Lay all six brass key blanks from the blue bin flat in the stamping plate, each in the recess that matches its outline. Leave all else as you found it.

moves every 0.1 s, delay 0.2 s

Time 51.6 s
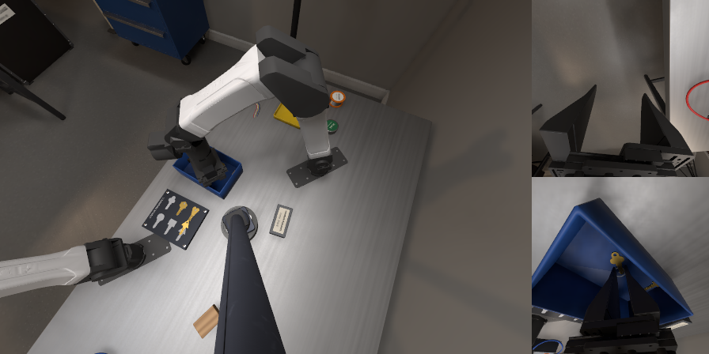C569 R452656311506599484588502547015 L331632211501600501559500419075

hold
hold
hold
hold
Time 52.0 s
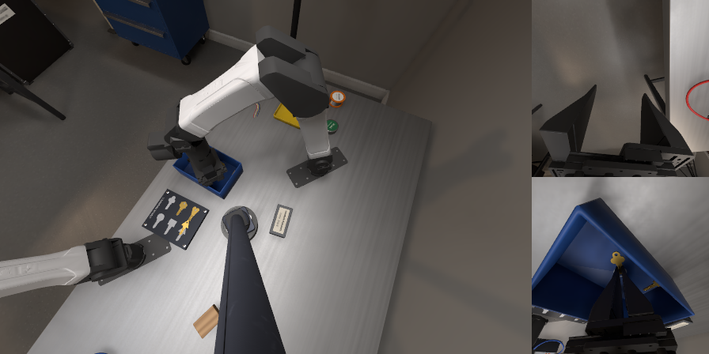C569 R452656311506599485589502546005 L331632211501600501559500419075

hold
R501494499
R501481499500500500500
R498465498499501501500
R493454495499504501500
R482451483498514499500
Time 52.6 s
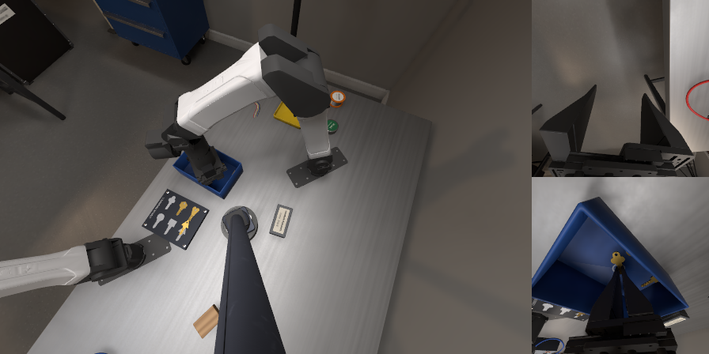C569 R453652311507599485589501546005 L331632211501600501559500419075

R471455470496526496500
R460472455493538494500
R456491447492545493500
R458512448491544494500
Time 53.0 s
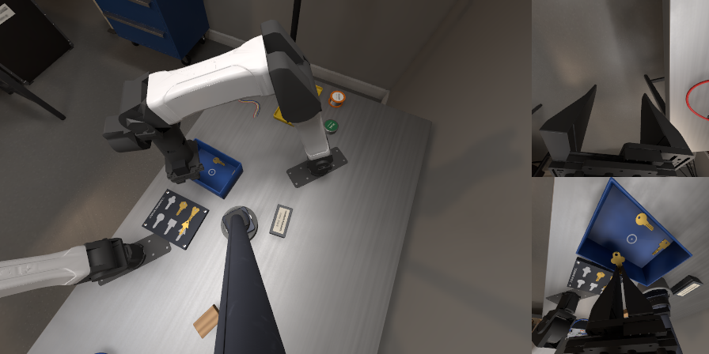C569 R443634303504598479597501523005 L331632211501600501559500419075

R462526454492538497500
R474534467494527497500
R483536478496517498500
R490532489498509499500
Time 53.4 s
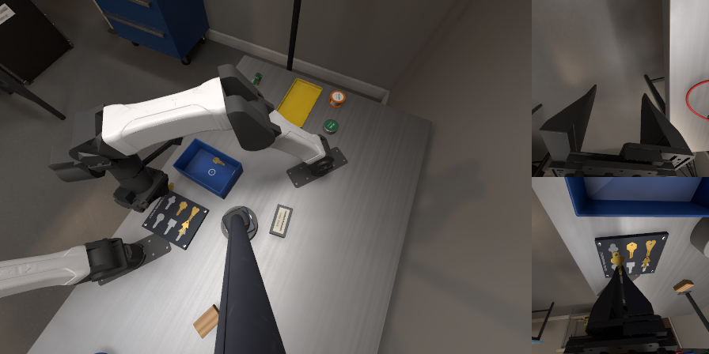C569 R427639285494595468594495468005 L331632211501600501559500419075

R496526495
R500518498
R501512498
hold
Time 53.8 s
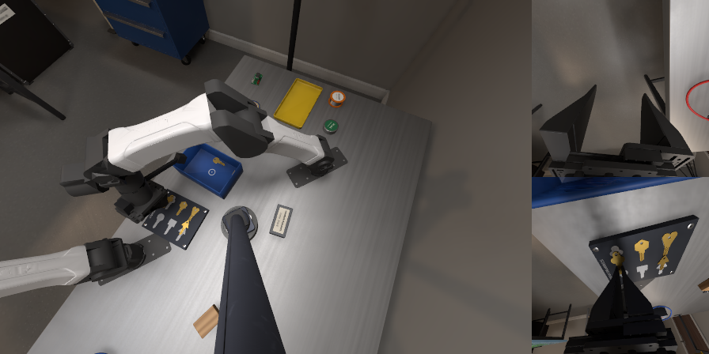C569 R423649281491594467590494457005 L331632211501600501559500419075

hold
hold
R501505497
R500507496499501499500
R500508497
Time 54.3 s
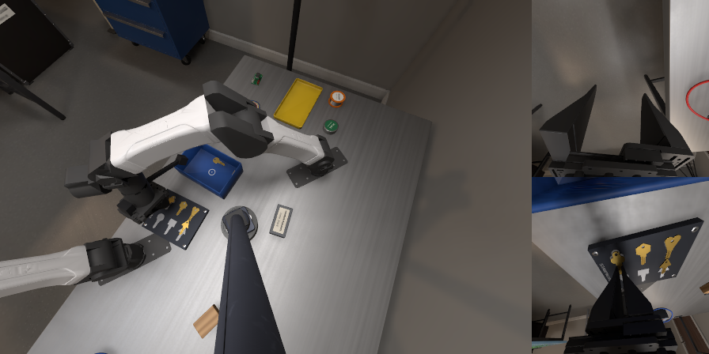C569 R423651281491594467590493457005 L331632211501600501559500419075

R500509499
R500512505502500499500
R499514511504501499500
R496513515505501500500
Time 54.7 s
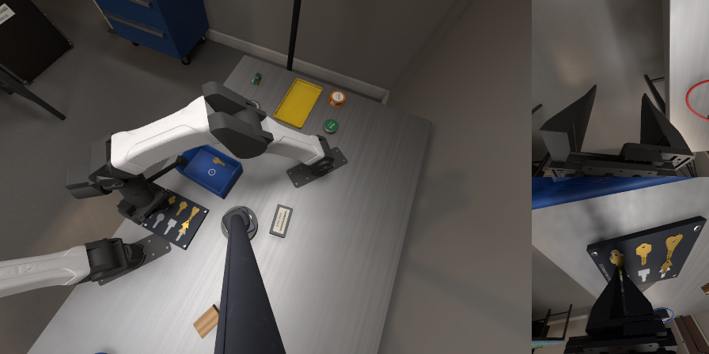C569 R423652281491594467590493456005 L331632211501600501559500419075

R494513517505501500500
R500513520506502498500
R507513522507503495500
R508515519509502495500
R508516514511501495500
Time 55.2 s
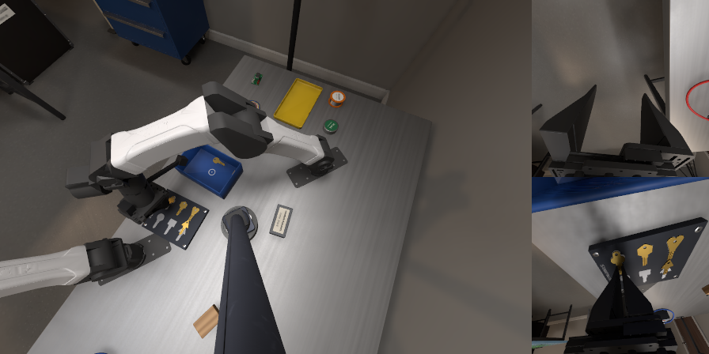C569 R423652282490594468589494456005 L331632211501600501559500419075

R508516512513501496500
R508516511514501496510
R508515512512501496504
hold
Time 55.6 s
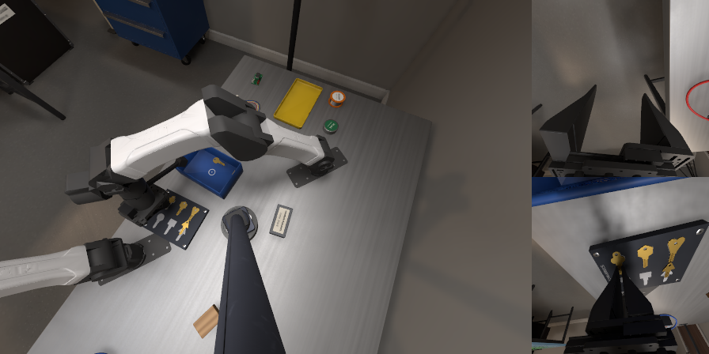C569 R423652282490596475590498456005 L331632211501600501559500419075

hold
R506512507
R506507500502500498500
R503502495499500500500
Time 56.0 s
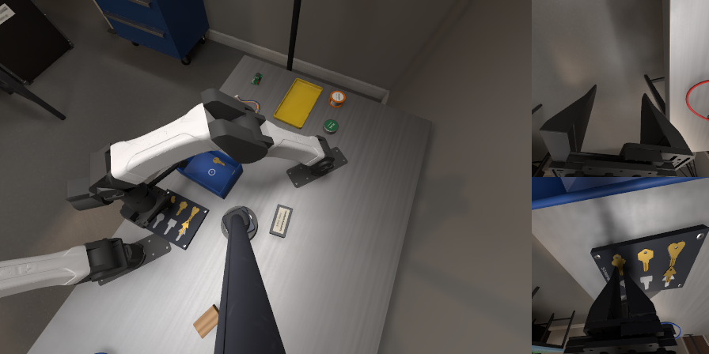C569 R424653283490598480589500455009 L331632211501600501559500419075

R501502496498500500500
R498503498
R496503500
R494502501500499500506
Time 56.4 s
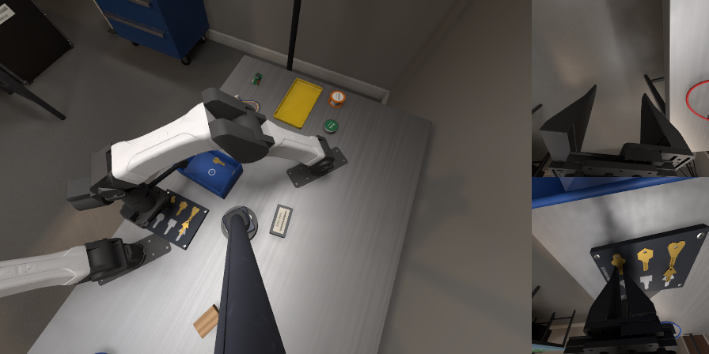C569 R423653282489597479589500455009 L331632211501600501559500419075

R497501500
R500499498
R502500500
hold
